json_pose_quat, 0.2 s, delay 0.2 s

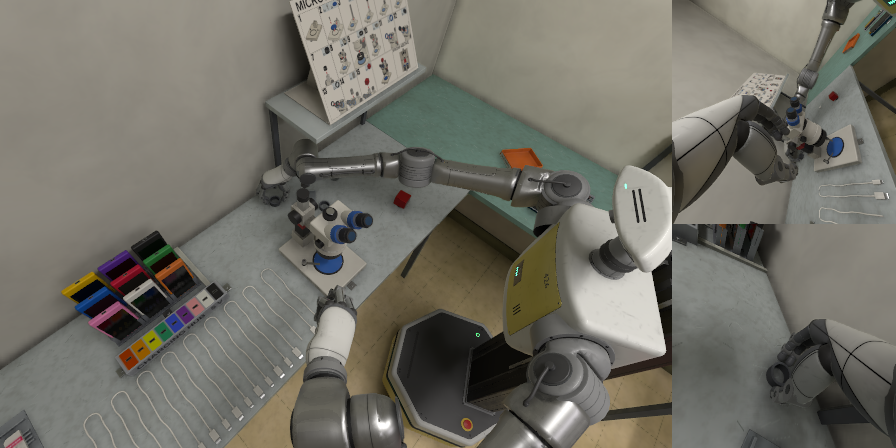R 898 -154 22, 2 1 -100, 90 44 2, 43, tips 14 21 134, 25 80 136, 7 79 136, -11 43 71. L 548 279 339, 37 -40 -84, 6 91 -41, 48, tips 13 -19 134, 25 -83 135, 7 -83 135, -11 -44 71. Base. Camera 501 491 995, 13 -54 -83, -94 -34 7
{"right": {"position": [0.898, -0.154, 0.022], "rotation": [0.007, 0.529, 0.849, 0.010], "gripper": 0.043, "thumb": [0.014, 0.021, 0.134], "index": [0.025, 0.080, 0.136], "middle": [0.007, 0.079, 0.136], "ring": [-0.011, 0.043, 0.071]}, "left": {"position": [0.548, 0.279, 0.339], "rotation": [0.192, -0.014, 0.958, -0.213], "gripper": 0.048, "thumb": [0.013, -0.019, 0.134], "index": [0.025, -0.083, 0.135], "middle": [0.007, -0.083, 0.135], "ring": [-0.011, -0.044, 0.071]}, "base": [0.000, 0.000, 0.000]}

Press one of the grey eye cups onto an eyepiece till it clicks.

{"right": {"position": [0.899, -0.155, 0.018], "rotation": [0.008, 0.529, 0.848, 0.010], "gripper": 0.019, "thumb": [0.014, 0.032, 0.133], "index": [0.026, 0.072, 0.134], "middle": [0.007, 0.071, 0.134], "ring": [-0.011, 0.044, 0.071]}, "left": {"position": [0.547, 0.279, 0.339], "rotation": [0.192, -0.013, 0.958, -0.212], "gripper": 0.047, "thumb": [0.013, -0.018, 0.134], "middle": [0.007, -0.082, 0.135]}}
